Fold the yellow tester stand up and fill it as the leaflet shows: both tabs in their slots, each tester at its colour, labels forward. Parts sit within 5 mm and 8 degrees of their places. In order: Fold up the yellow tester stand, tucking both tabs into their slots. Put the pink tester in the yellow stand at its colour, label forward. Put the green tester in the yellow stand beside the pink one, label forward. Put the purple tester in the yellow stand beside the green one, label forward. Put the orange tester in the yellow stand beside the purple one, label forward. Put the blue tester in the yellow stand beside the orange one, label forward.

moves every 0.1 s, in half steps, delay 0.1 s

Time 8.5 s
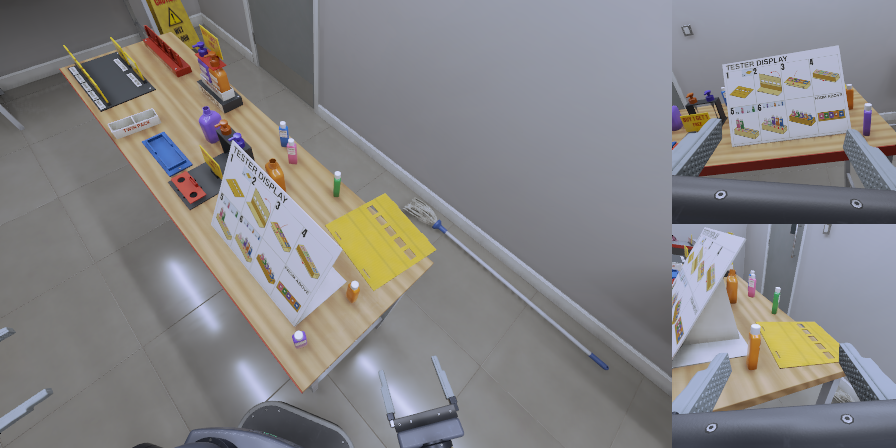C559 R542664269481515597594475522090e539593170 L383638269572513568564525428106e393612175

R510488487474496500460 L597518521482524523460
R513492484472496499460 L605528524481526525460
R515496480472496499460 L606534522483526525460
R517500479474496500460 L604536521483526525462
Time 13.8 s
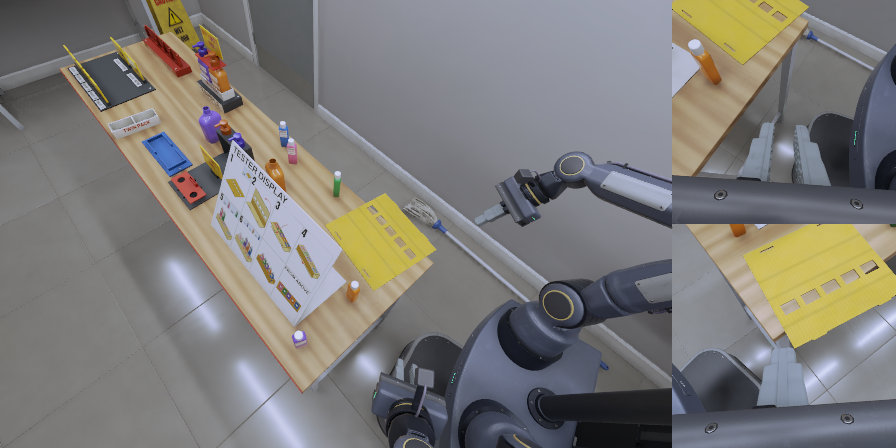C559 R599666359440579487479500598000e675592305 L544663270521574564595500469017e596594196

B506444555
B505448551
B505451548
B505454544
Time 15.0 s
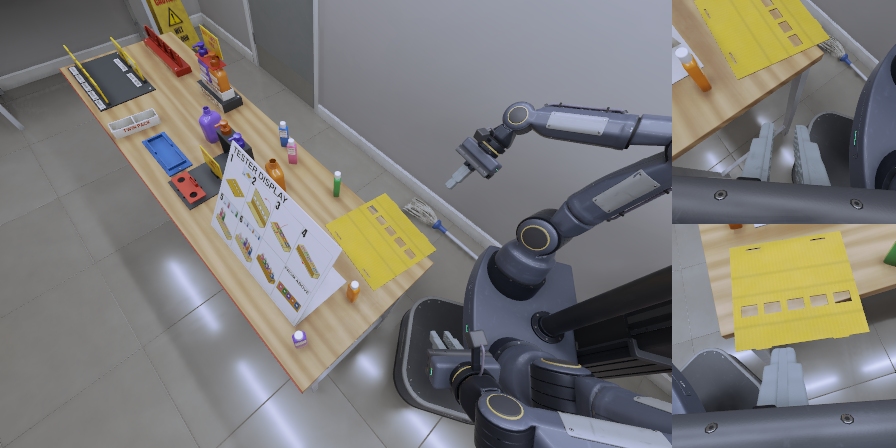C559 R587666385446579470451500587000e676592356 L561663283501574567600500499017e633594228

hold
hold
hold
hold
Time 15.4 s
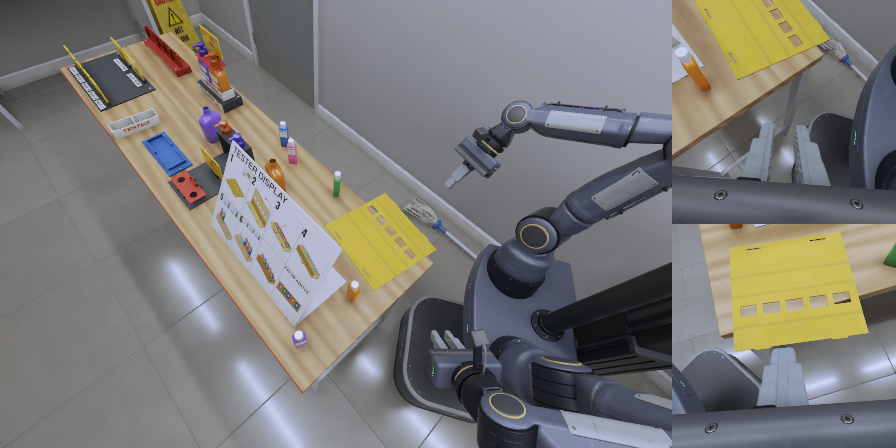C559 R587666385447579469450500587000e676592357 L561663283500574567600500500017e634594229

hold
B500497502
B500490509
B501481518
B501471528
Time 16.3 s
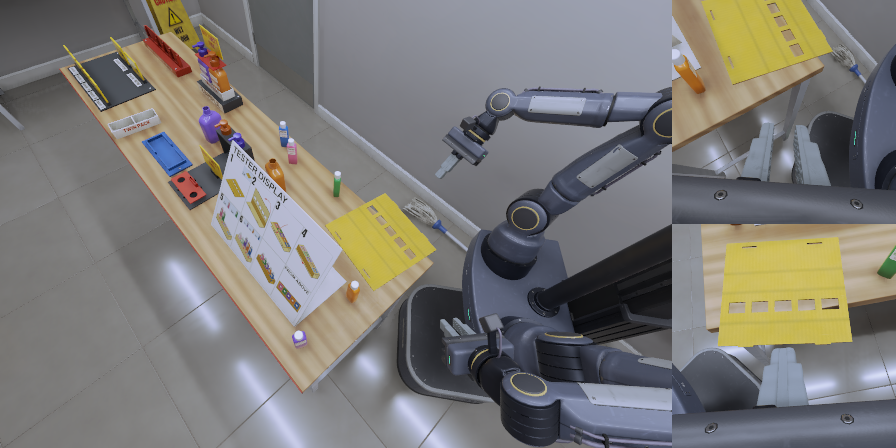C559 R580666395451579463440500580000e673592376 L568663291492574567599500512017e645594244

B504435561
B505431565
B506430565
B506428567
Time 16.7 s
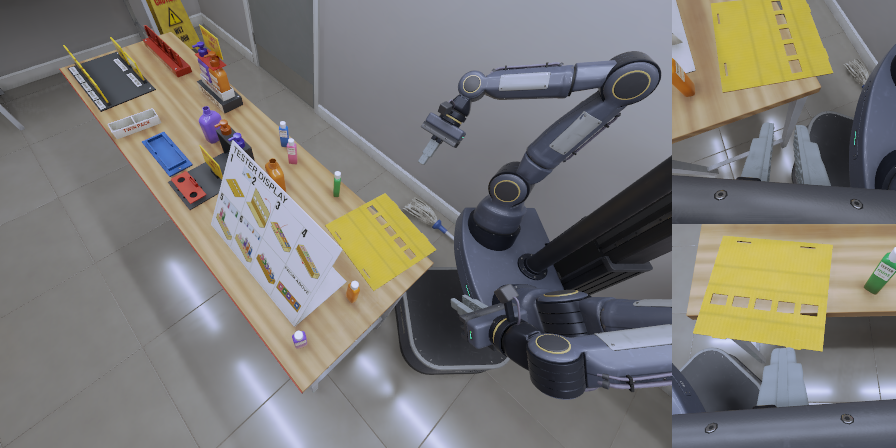C559 R568666409459579454425500566000e661592412 L577663305479574563595500532017e663594277

B506429568
B505432565
B504436560
B504440556
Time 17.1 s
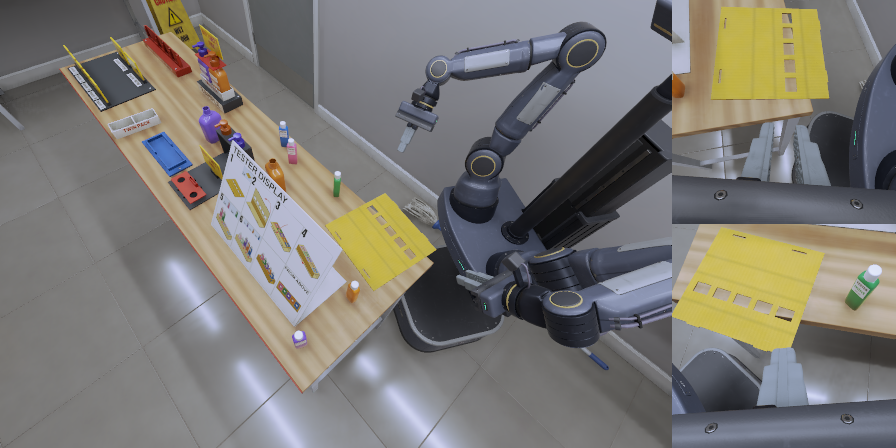C559 R554666420469579447414500551000e645592440 L582663319467574558587500549017e672594308

B504446551
B503455542
B502461536
B501471527
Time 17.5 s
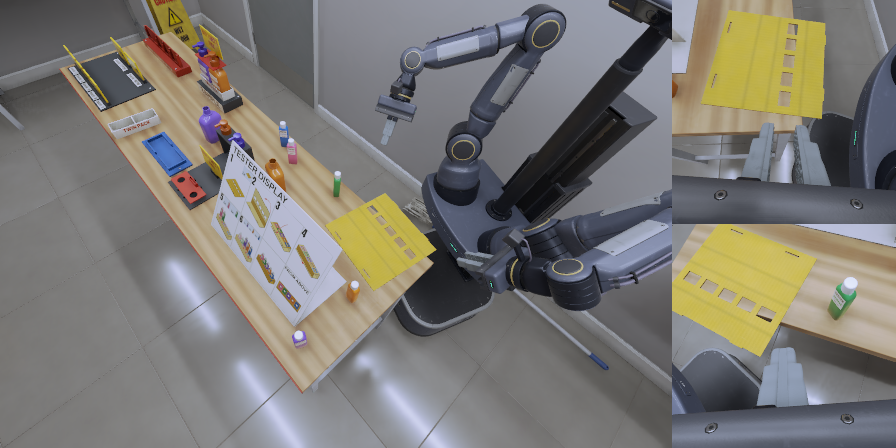C559 R543666426476579443408500539000e630592457 L584663330460574553580500560017e675594330

B500481518
B500491508
hold
hold
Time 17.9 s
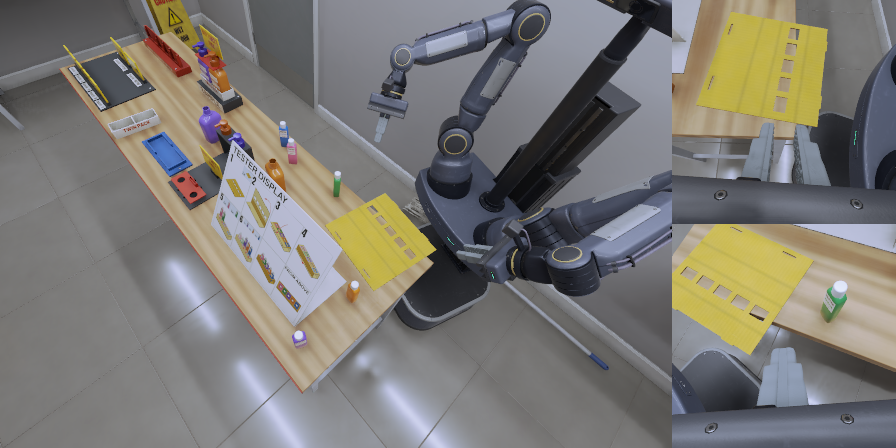C559 R540666427478579442407500536000e626592462 L584663332458574552578500563017e675594336

hold
hold
R505498493496488498500 L486492503502502501500
R511502485492476499500 L468490504504506502500
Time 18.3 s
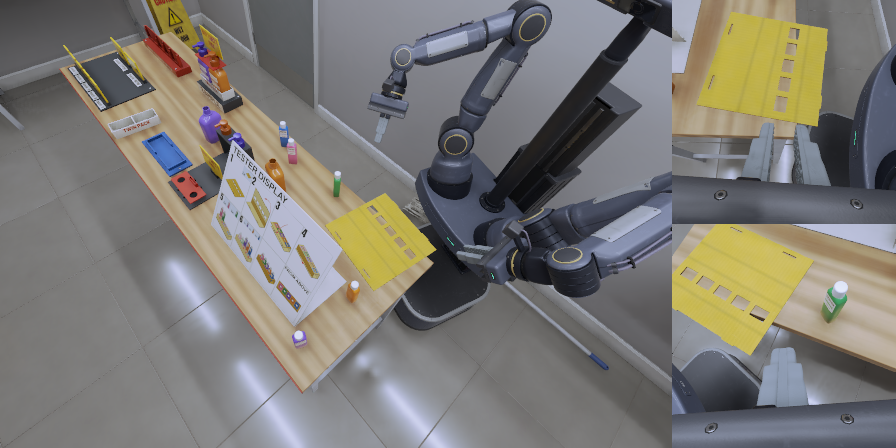C559 R541665426480578441406501533000e626592462 L583662332458574553578500563017e674594335

R512524481490468498500 L450508505507510503500
R513550479487464499500 L441530508507510505500
R514568477483458499500 L430550508508512506500
R516576476480454501500 L423562509510512506500
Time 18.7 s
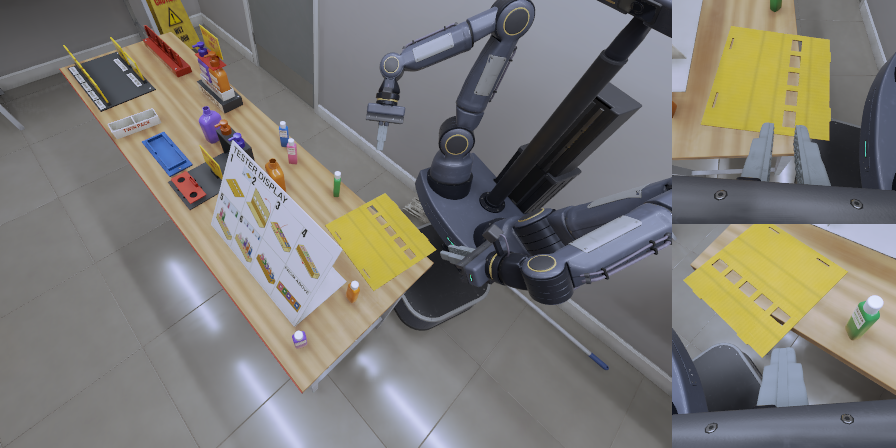C559 R543674422497573431400503508000e612592468 L571667333460570559583499556017e661594325

R516576476478454500500 L421570509512514507500
R518570477478458500500 L423570507510514508500
R518562477480462502500 L425572510510514508500
R515552478481468503500 L427572513511512509500
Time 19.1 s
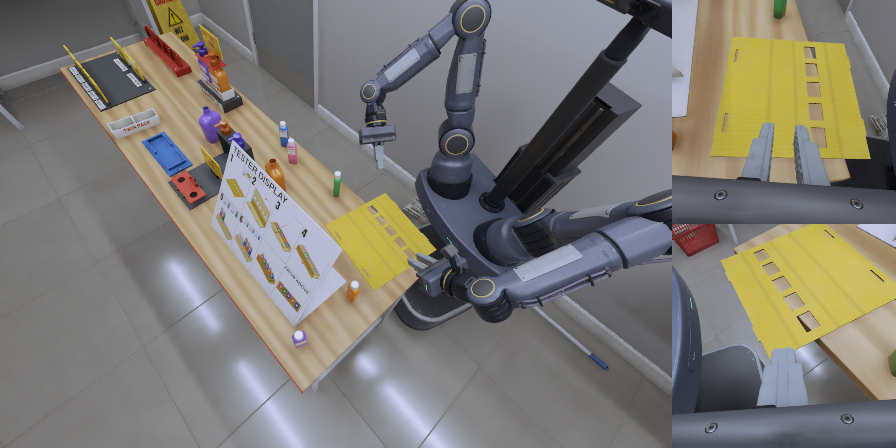C559 R546689417520561423403502477000e588597473 L555682335464563569588499547017e637601312

R510530487488482502500 L439568516510510508500
L451560514508510506500
L474536511505506504500
hold
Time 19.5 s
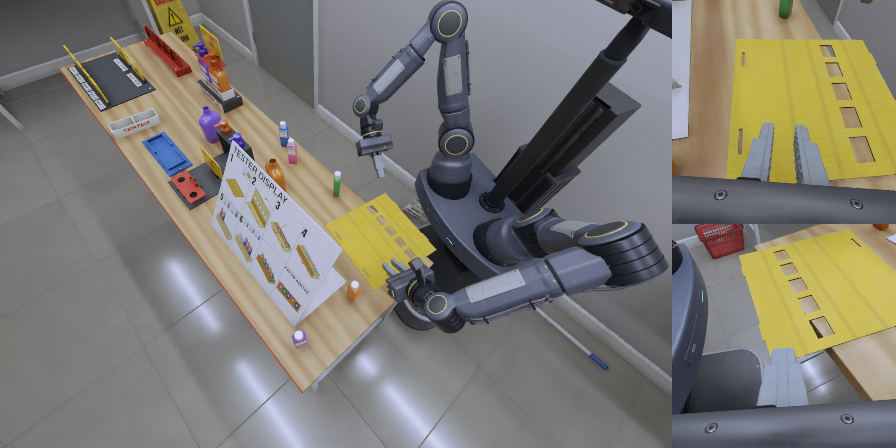C559 R547693415526557422405500469000e581600474 L544695338467557575591500541017e622610305

hold
L502498501
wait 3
L503496499
hold
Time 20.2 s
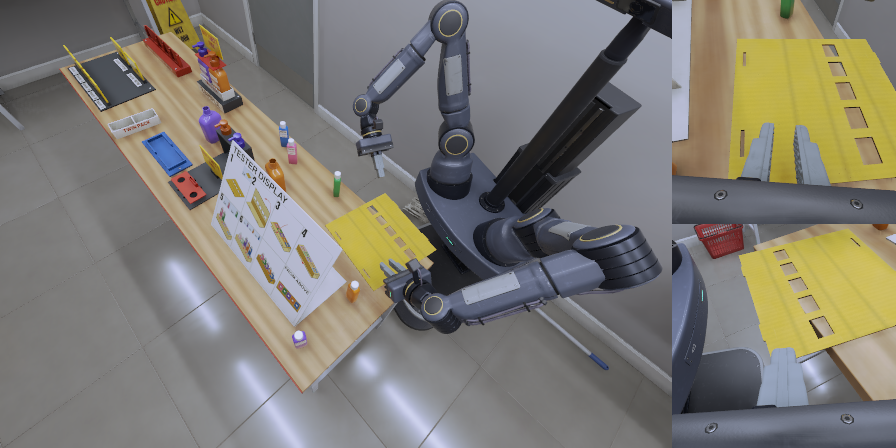C559 R547693415525557422405500469000e581600474 L544695338466557575591500541017e622610305

hold
hold
R505534498490500498500 L504530502
R508568497479500493500 L503560503
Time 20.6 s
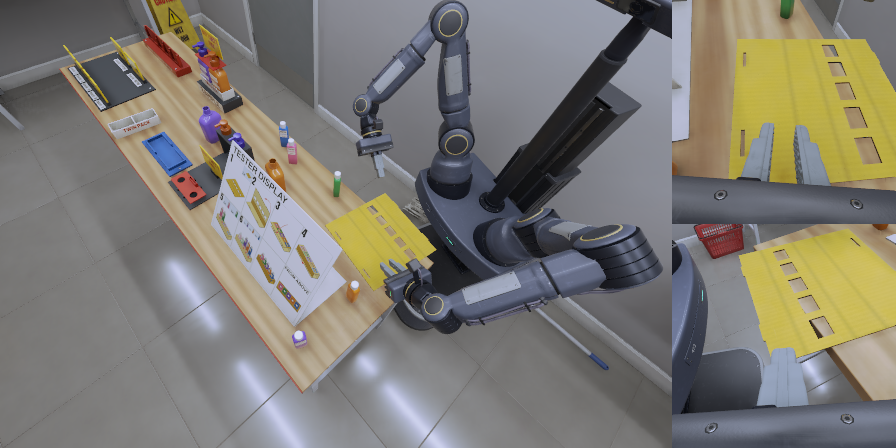C559 R547694415525557422405500469000e581600474 L544695338466557575591500541017e623610305

R509586495473500491500 L501562503
R511582494473500493500e404588545 L502542501
R519566484478500495500 L504526502
R526552469484500496500 L502524501
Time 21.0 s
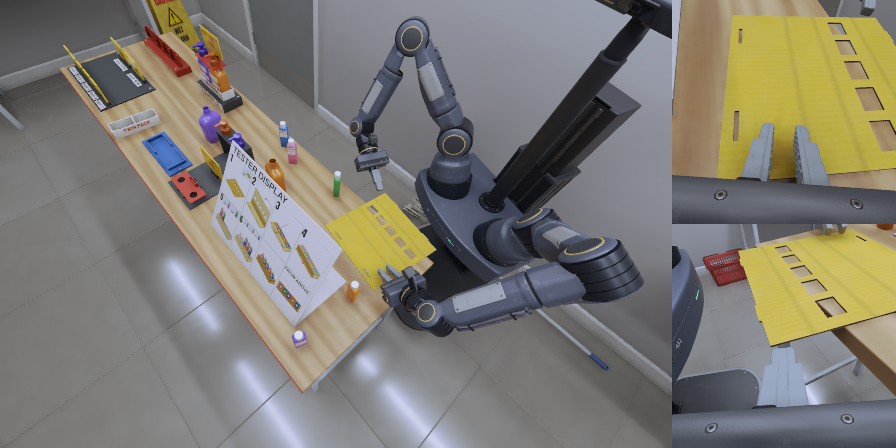C559 R549711413528540413405500469000e562614481 L544706338466557575591500541017e618615301

R534530454491500496500
R533510451 L503514497500500500500
R523500466
R510498487
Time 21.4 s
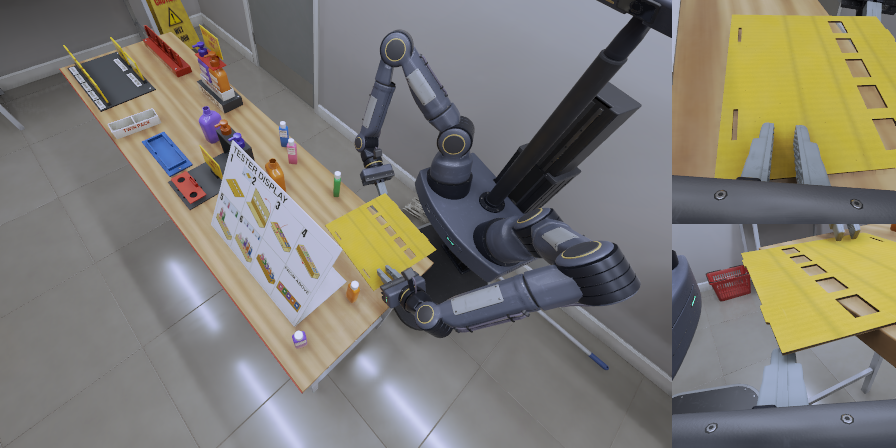C559 R556716405529534411405500469000e553624484 L544707338466555576591501541017e617617300

hold
hold
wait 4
R503496499
hold
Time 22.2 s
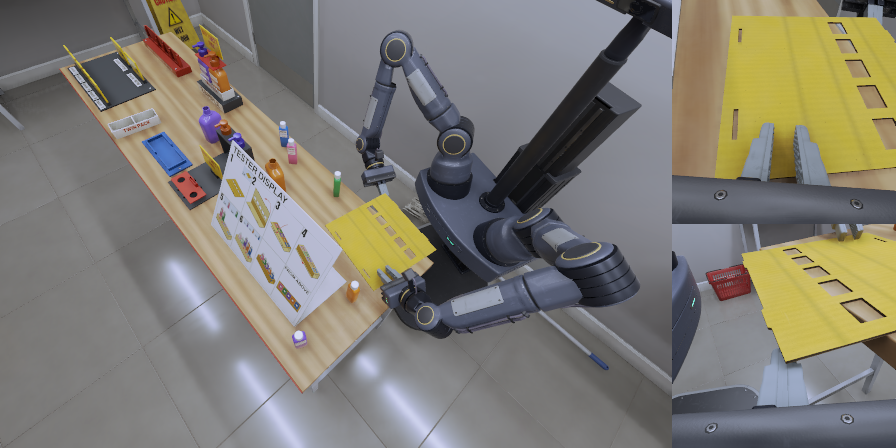C559 R556716404529534411405500469000e553624483 L544707338466555576591501541017e617617300

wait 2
L503516499
L504522500
R500500500 L504524500
L505526498
hold
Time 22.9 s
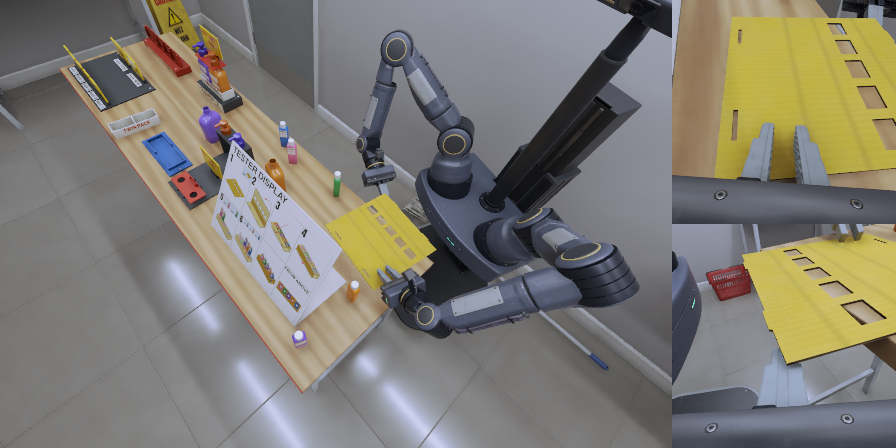C559 R556716404529534411405500469000e553624483 L544707338465554576591501541017e617618299

hold
R501480498
R499458497502500501500 L503530499
R493434495506500502500 L505534498
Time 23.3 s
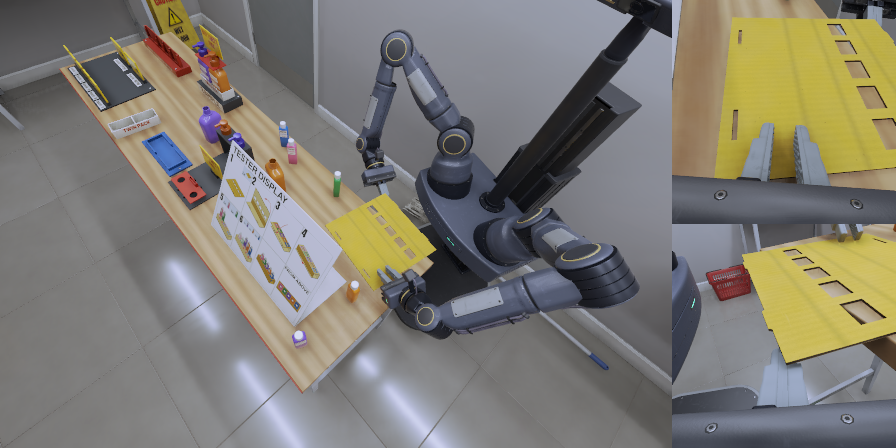C559 R556714404529534411405500469000e556620482 L544707338465554577591501541017e617618299

R487422490507500503500 L505534498
R475416483509500504500
R464416477512500503500
R450420469516500504500
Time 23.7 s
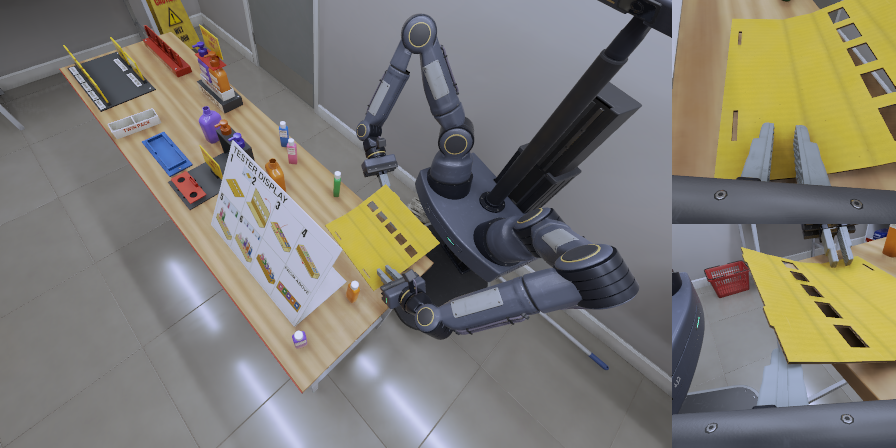C559 R552698402528540413405500469000e570606476 L544707339465553577591501541017e617618299

R441432465517500505500
R432444461519500508500
R427456457521500507520 L503534497492500494500
R425466456523500507500
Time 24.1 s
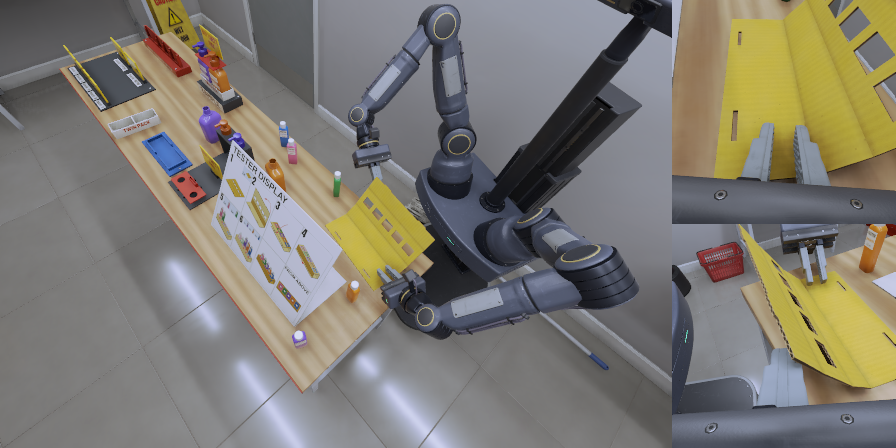C559 R542686396527551418405500469000e575602472 L544707339465553577591501541017e617618299

R426476454523500507540
R444484453519498508540
R463484448515492506540
R482486439511486505540
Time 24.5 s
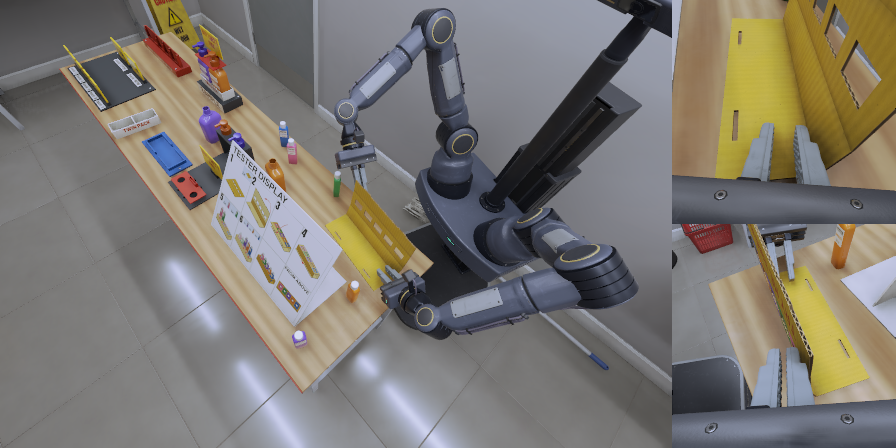C559 R528680387525565428405500468012e569602467 L544707338465554577591501541017e616618299

R494488430509480504540
R503498425504476502540
R509508421502476501540
R513522421504480502535
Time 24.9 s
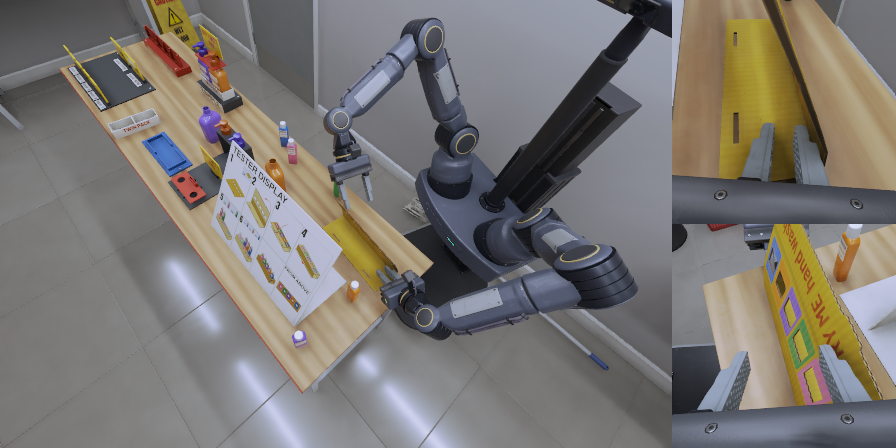C559 R525678372533570437411500454076e559607456 L543707338465554577591501541016e616618299

R519532417505482504527
R523542418507490505500
R526548422507496505500
R521550437507498505500e479522452
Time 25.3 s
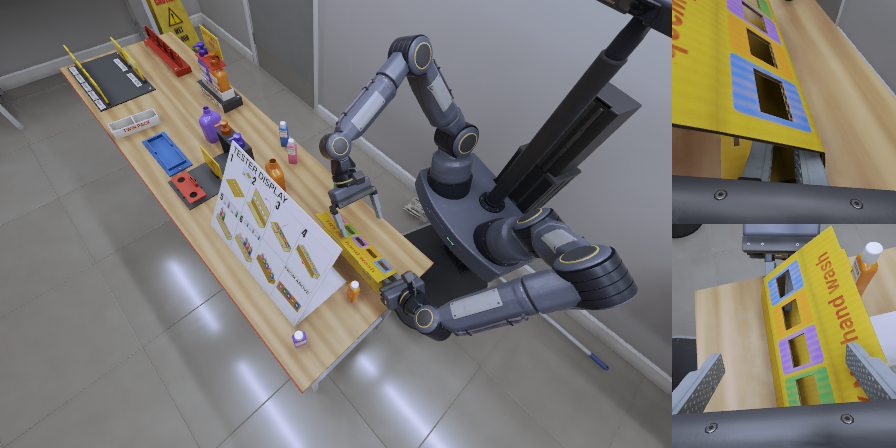C559 R529684355536574443416499446110e553611443 L543707338465553577591501541017e616618299

R512546460507498503500e480520464
R507530479
hold
hold
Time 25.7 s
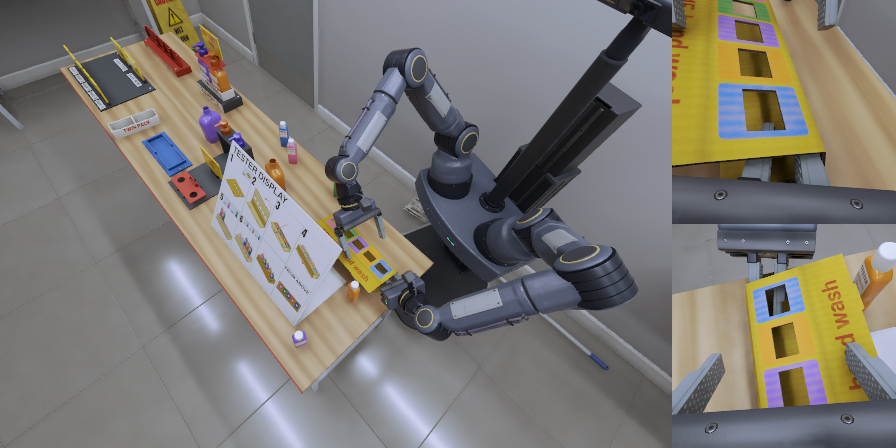C559 R531691348534577446416499446110e550613438 L543707338465553577591501541017e616618299

hold
R495518491503486497500
R490534483509478493500
R490544483516482487500
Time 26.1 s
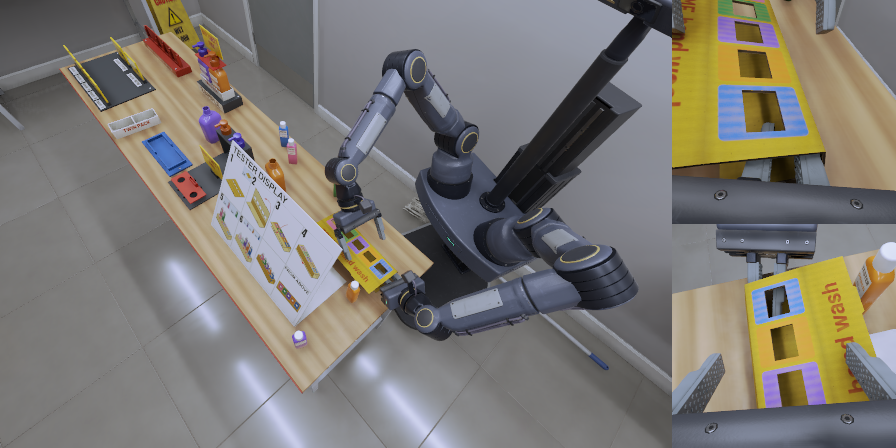C559 R530693346538577449419501441110e547617434 L543707338465553577591501541017e616618299

R497546492520492482500
R501552498518498483500 L507536503
R505552504512498487496
R507538509508498490500
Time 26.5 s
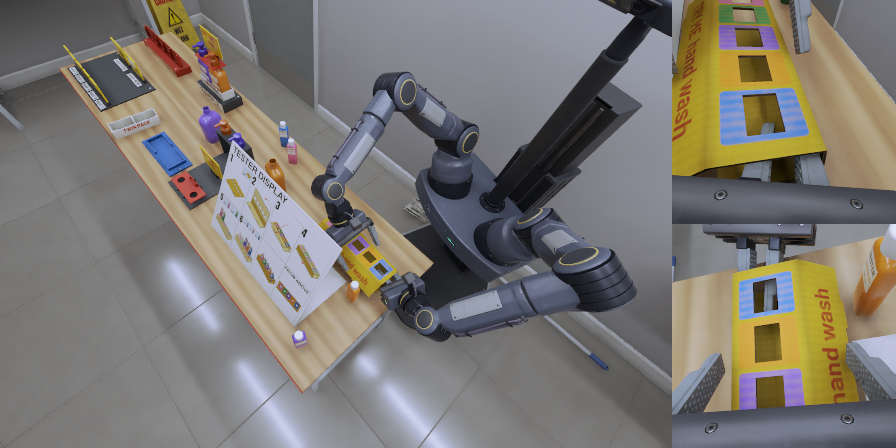C559 R528699344546579458423512438110e544623427 L544707338465552578591500540016e616619298

R509516510
R509506510
R511502511501500498496
hold
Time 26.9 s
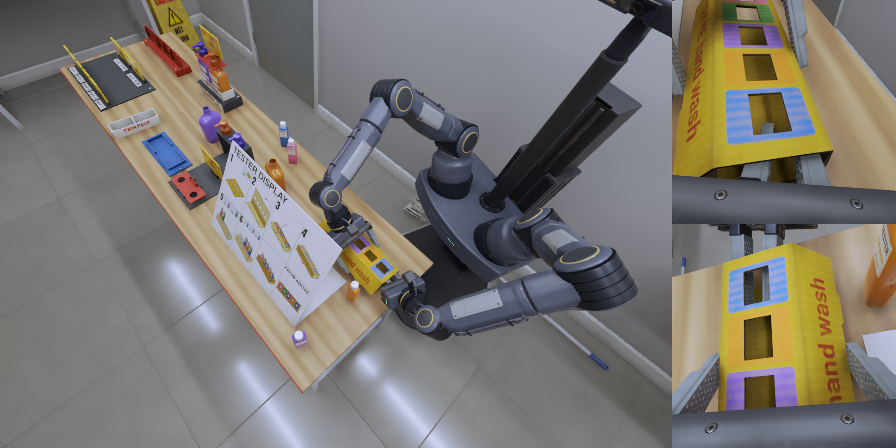C559 R530703345549578461423517438107e543625426 L544707338465553577591501541017e616618299

R504502506501500498496
R502502505
R502502505500500500496
hold
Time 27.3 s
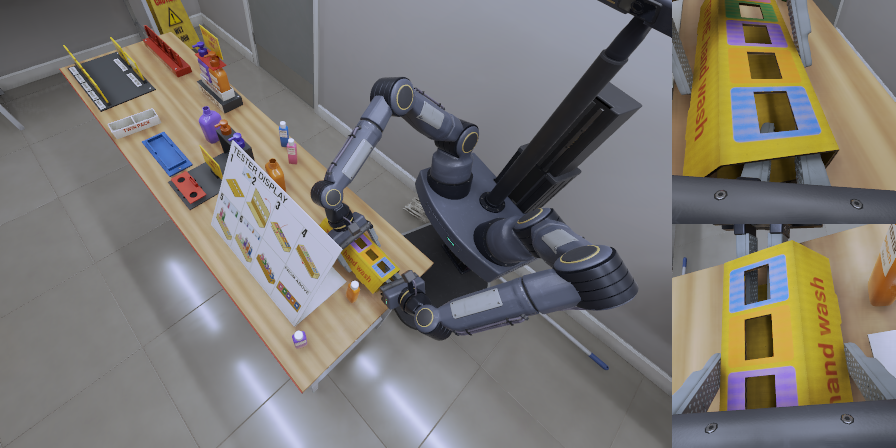C559 R530703346549578461423517438103e543624426 L544707338465553577591501541017e616618299

R500502504500500500496
hold
R499502502501500498496
hold
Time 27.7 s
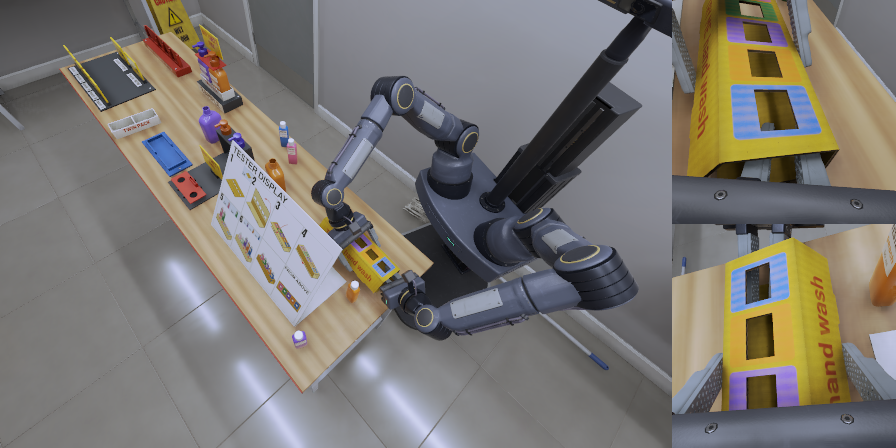C559 R531703346549578461423517438100e543624426 L544707338465553577591501541017e616618299

R499502502500500500496
hold
R498502504500500500496
hold
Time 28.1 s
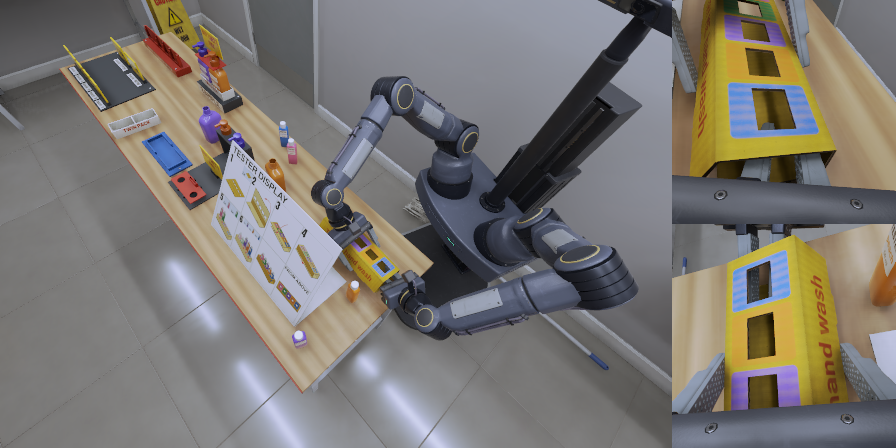C559 R530703346549578461423517438098e543624426 L544707338465553577591501541017e616618299

R499502502500500500496
hold
R499504502500500500496
hold
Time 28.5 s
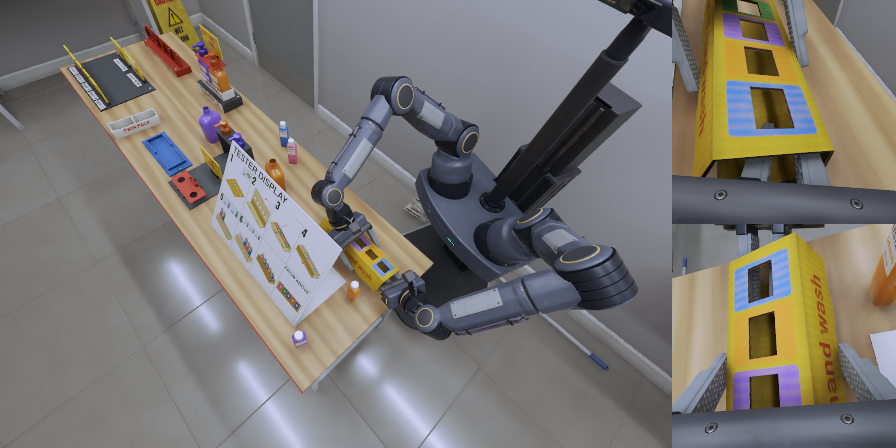C559 R531703346549578461423517438095e543624426 L544707338465553577591501541017e616618299

R499502502500500500496
R500500504495500507500
R502496505488500514496
R507496509484500517505
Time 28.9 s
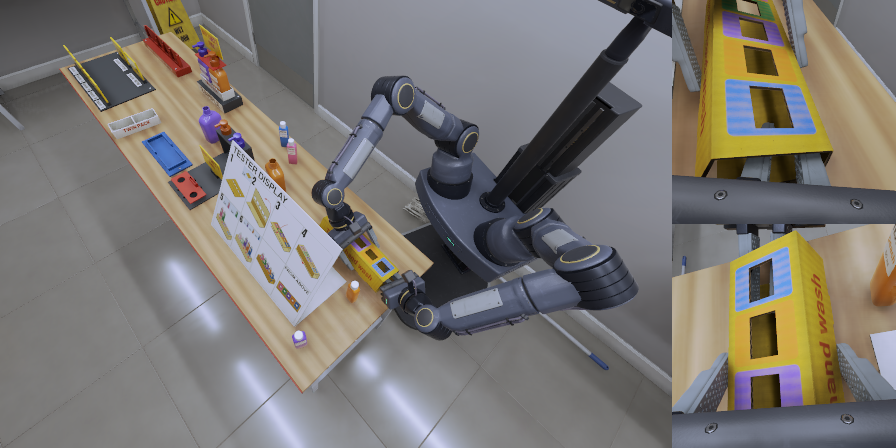C559 R531703346548579460423515438092e544623427 L544707338465553577591501541017e616618299

R509496510484500517500
R505500509489500511505
R502502505
R499504502496500498506
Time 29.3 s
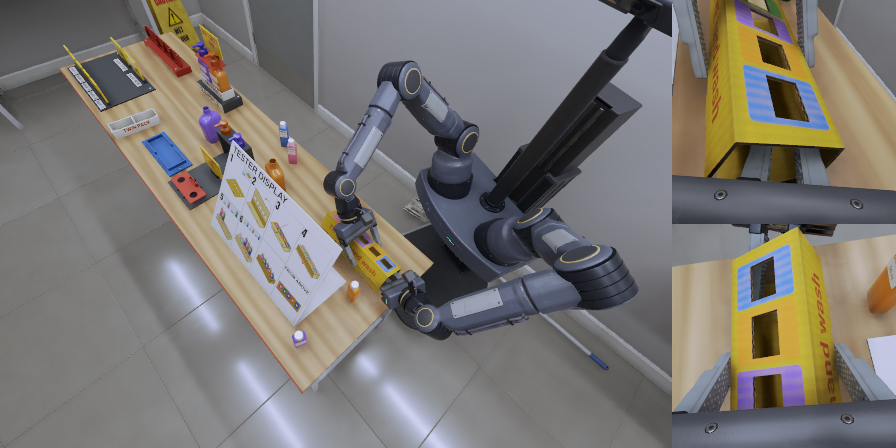C559 R532701347538580454422500437087e547618433 L544707338465553577591501541017e616618299

R499504502497500497505
R497504501497500497505
R497504501494500498505
R497506501492500494505
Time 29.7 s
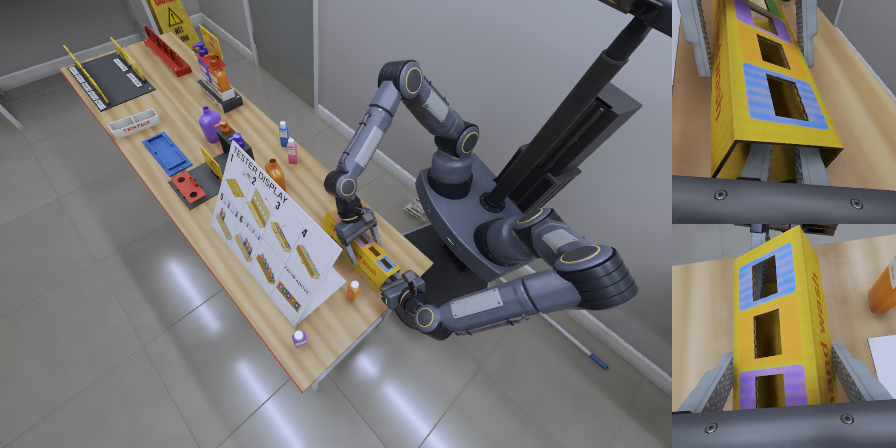C559 R532701347538580454422501437083e547618433 L544707338465553577591501541017e616618299

R497508501487500490505
R496516500481500488505
R495524502479500487505
R495526502482500491505
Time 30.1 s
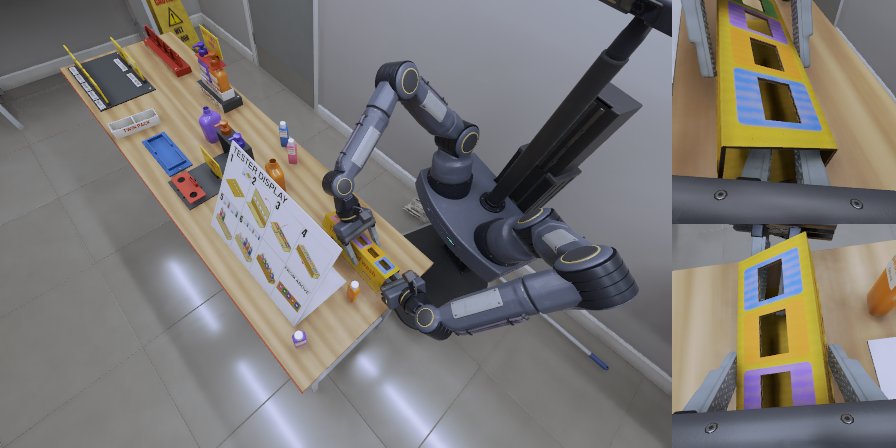C559 R532702347542574448423500437077e543622436 L544707338465553577591501541017e616618299

R495526502488500493505
R494528500491502496505
R494532500494502500500
R494538500494502500505
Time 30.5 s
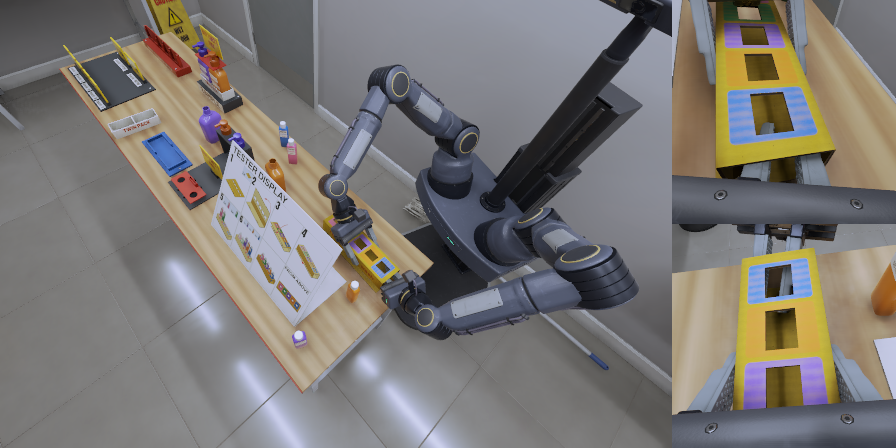C559 R533704348546570445423501436073e541624437 L544707338465553577591500541018e616618299

R492540499
hold
R493538497 L502538496
hold
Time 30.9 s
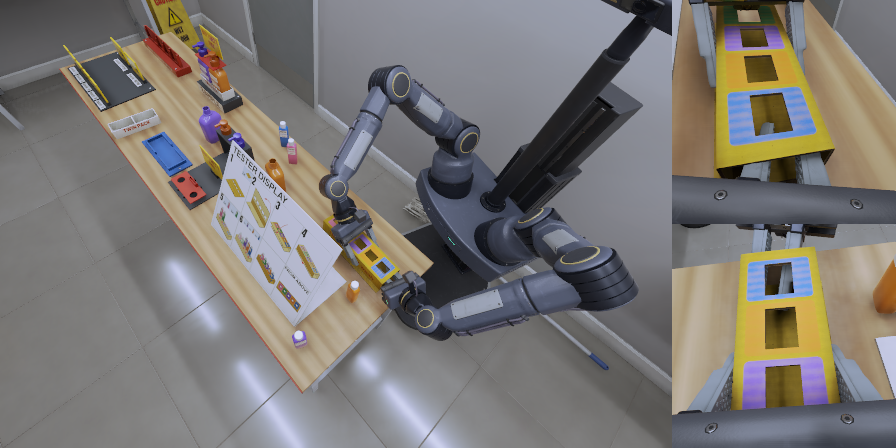C559 R533705348545571446423500436073e541624436 L544707338465552578591500541018e616619298

hold
R498520499496502498500
R500508500500500500510
R502504501500500500509
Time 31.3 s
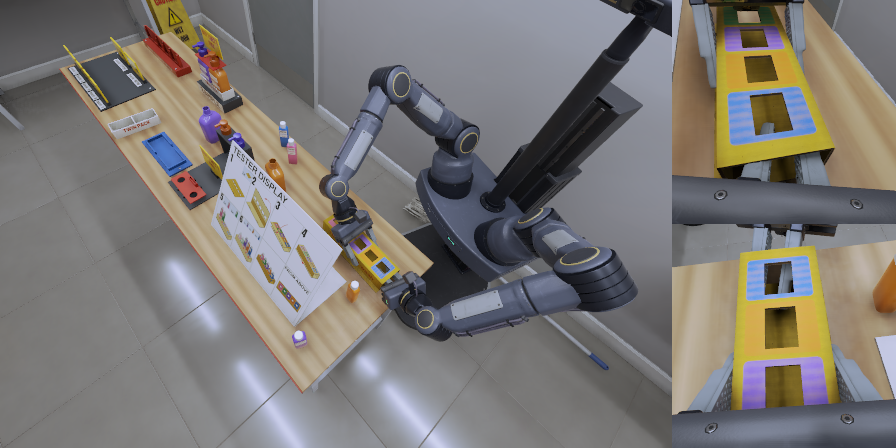C559 R532705348544572447423500436073e542623436 L544707338465551578591500540017e616619298

hold
hold
L503538499
hold
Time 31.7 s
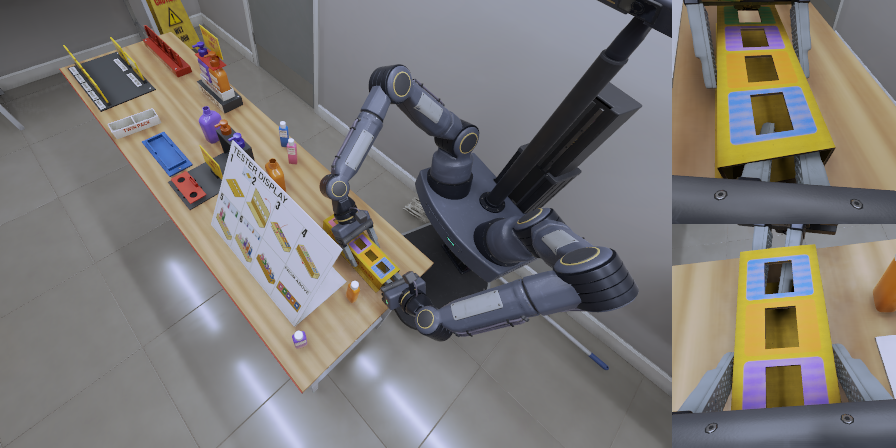C559 R532705348544572447423500436082e542623436 L544707338465552578591500541017e617619298

R501502498499500497510 L503536499489500495500
R501498498 L503520499494500498500
R501490498 L503502497498500499500
R502472501 L509492482487500495500
R504452502 L520484467476502490500
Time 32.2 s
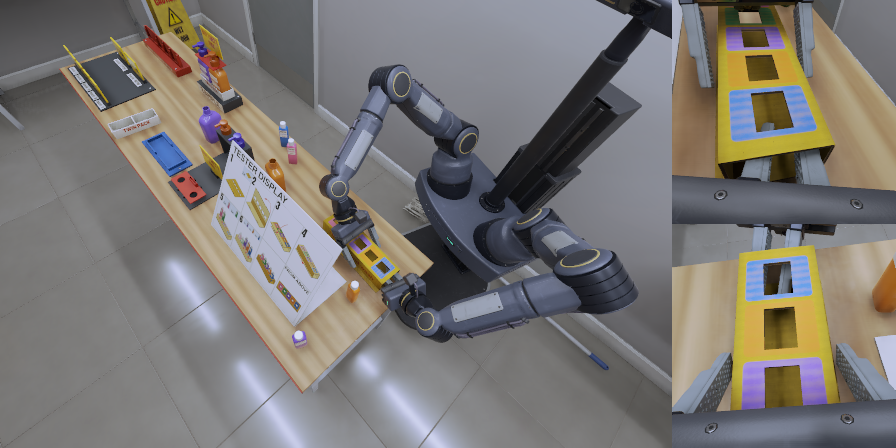C559 R532704347545572447423500436092e543622436 L544707337465551579591500541017e618618298

R506436502 L525474460469502487500
R500432504497498503460 L524472458467500486500
R487432521494492515460 L523464455467500486500
R475436544492486529460 L523456455470500488528
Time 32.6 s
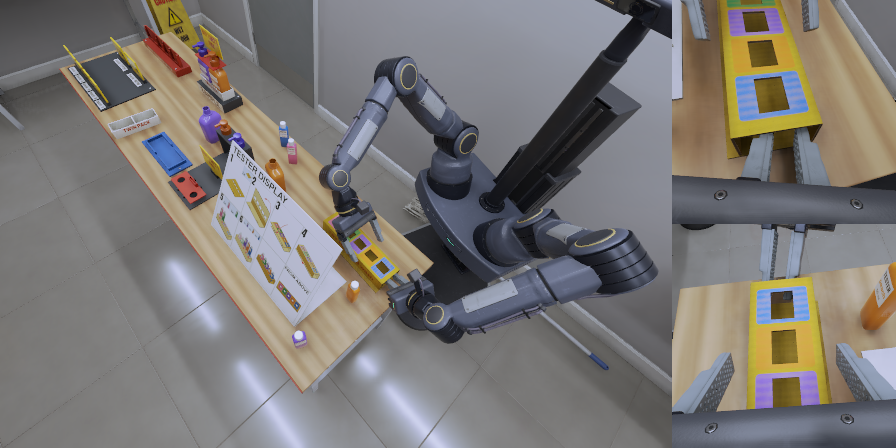C559 R532693348544572446423499436092e547617438 L548702330470567568592500540017e622610305

R464442567490480539500e533466557 L520446463481500492500
R457448588490476546500 L516438466491500496500
R455460600491474548465 L516432466
R451464608492472551500 L519426460
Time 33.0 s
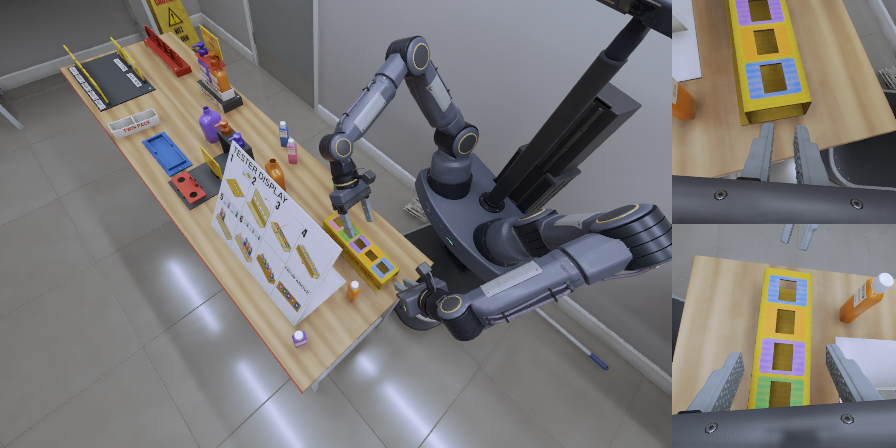C559 R524679363530579446439473426059e557608453 L553690321474578557591500540029e631602312

R451470614496468552500 L520432461
R451474620500466554500 L517444464
R450478627501466555500 L514462471
R449482628504466554500 L511480479
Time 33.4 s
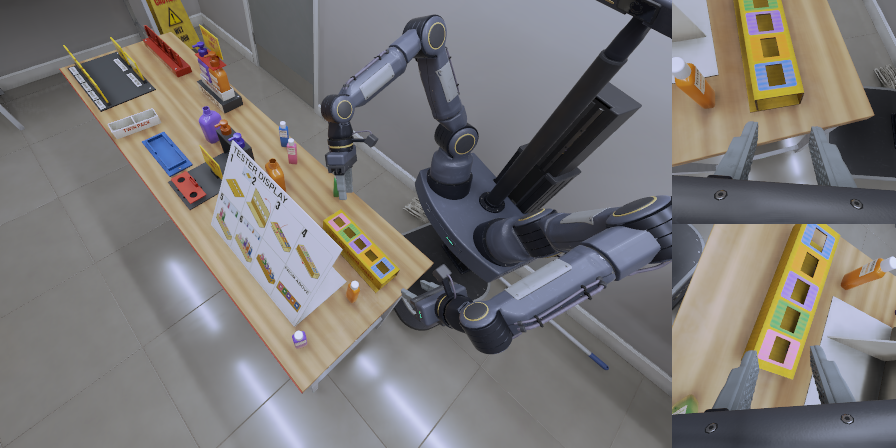C559 R514673384512584448467454418046e566603463 L556677313474578557591500540045e635601313

R449484630508464553500 L507492488
R448486632510464554500
R449488630513464553500
R451492625516464550500
